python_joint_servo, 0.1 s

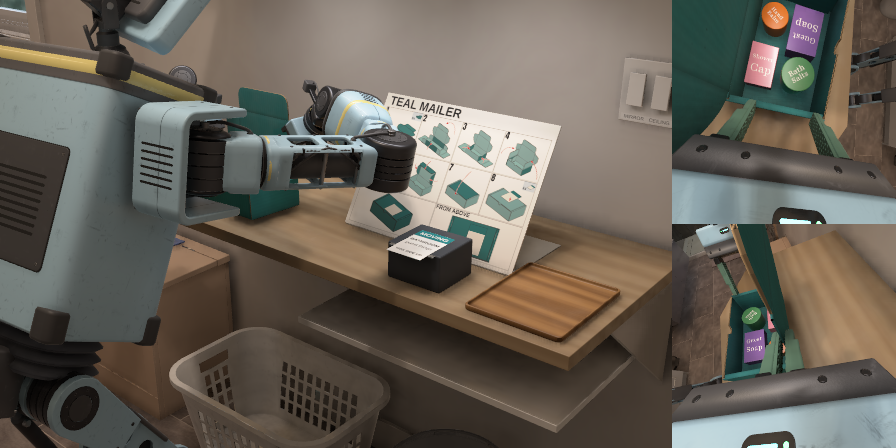R joints 106 35 -79 93 103 -46 -27, 576 -19 144, 18 77 -61, 97 -23 0, 6. L joints 98 44 -70 85 105 -83 -65, 548 193 74, -11 -51 -85, -98 22 0, 75. Torso joints 406. Base. Camera -896 -1200 738, 75 54 -38, 58 -82 -2
right.servo_j([1.844, 0.613, -1.380, 1.632, 1.791, -0.812, -0.472])
right.gripper.move(0.006)
left.servo_j([1.719, 0.768, -1.218, 1.475, 1.830, -1.440, -1.141])
left.gripper.move(0.075)
torso.move(0.406)
base.move(0.000, 0.000, 0.000)

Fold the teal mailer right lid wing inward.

right.servo_j([1.845, 0.610, -1.380, 1.625, 1.792, -0.812, -0.472])
right.gripper.move(0.004)
left.servo_j([1.703, 0.765, -1.233, 1.480, 1.802, -1.417, -1.145])
left.gripper.move(0.076)
